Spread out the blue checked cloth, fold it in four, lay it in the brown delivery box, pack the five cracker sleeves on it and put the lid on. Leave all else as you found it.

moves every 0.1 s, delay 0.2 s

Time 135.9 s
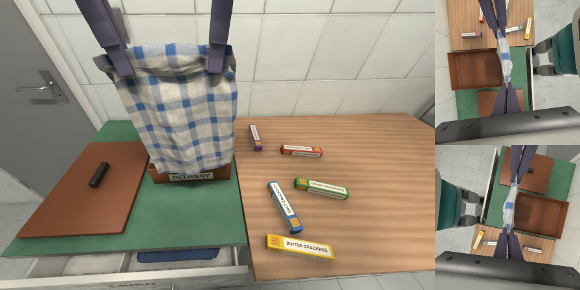C543 R497523324486599498485500599005e566484291 L461523319514599502515500401004e407490267 E492543

E448503
hold
hold
hold
hold
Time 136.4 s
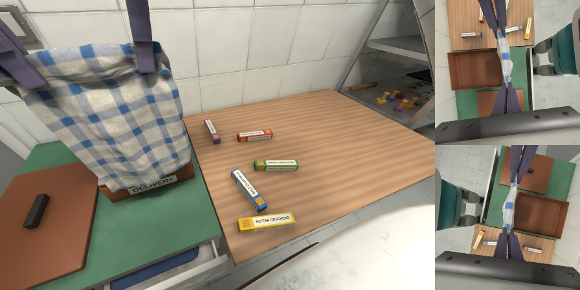C544 R470523320487599494458500591005e546484307 L438522305513599506542500409004e400489240 E475544

hold
hold
hold
R497500506502500501500 L497500506502500501500
R493501514504501503500 L493501515505500502500
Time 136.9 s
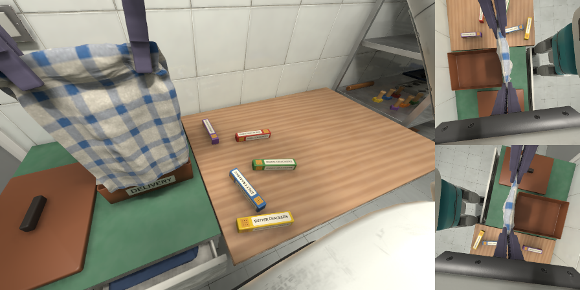C544 R470523319487599494457500591005e546484307 L437522304513599506543500410004e400489239 E475544

R488503526508501505500 L487503527508500503500
R483503537511502507500 L482503537512500505500
R479503545513502508500e497502502 L479504545515500506500e501502504
R477504549515502509500e498503502 L477503550517500507500e501503504
R477503550516502510500e499505504 L476503552517500507500e500506506
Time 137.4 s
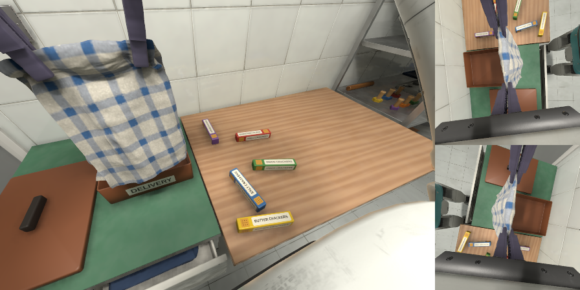C544 R463524333479597508460484590005e545485308 L431524318507598520542516411004e401491241 E475544

R477503550516502510500e498507505 L476503552517500507500e500508507
R476502551516503510500e497508506 L475503552518499507500e499509507
R476502550516503511500e496510507 L475502551518499507500e498510507
R476501550516502511500e496510507 L475501551518500507500e499511509
R477501550515502511500e494512507 L476501552518500508500e500511510
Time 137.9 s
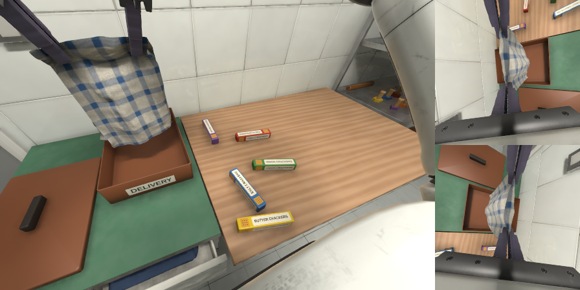C544 R450525360463586536470452583005e543489310 L418525346495587549539547421004e402494245 E475544

R477501550515502511500e492513507 L476501552518499508500
R477501550516502511500e490515507 L476501550517499507500
R478501549516502511500e488518508 L476501549517499507500
R478502547515502510500e485521506 L476503548517499507500
R482507540512501509500e485521506 L480508541515500506500
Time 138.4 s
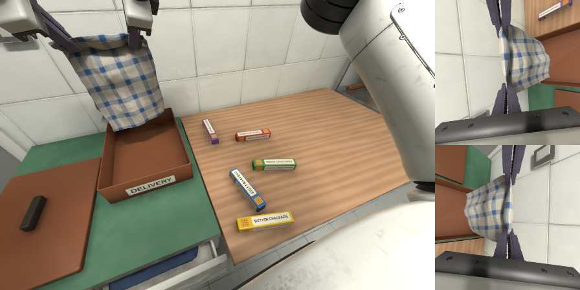C544 R437526388450564559484427566005e538496314 L405526374484567573531573440004e404501252 E475544

R486514532509500508500e489521506 L484514533512500505500
R490522523505500507500e494520506 L489522523509499504500
R494529515502499505500e498519507 L493529515506499502500
R497532510500499504500e500517507 L495532509504499501500
R498533506498499502500 L497533505
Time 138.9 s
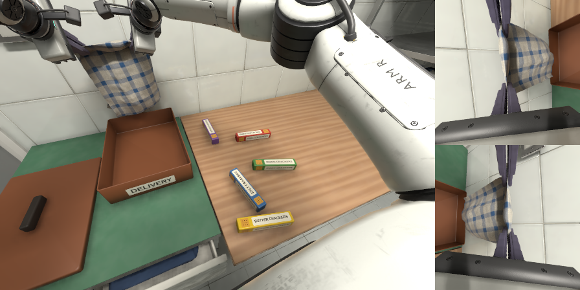C544 R429534405443546568496416554005e530507317 L396534392478548585524587457004e407511260 E475544

R501530500496499499500 L499530499497500499500
R503526493494500495500 L501526492493501497500
R507521486492501491500 L504522485489501496500
R509519480491502488500 L507520479485500495500
R511520476490501488500 L509520475483501494500
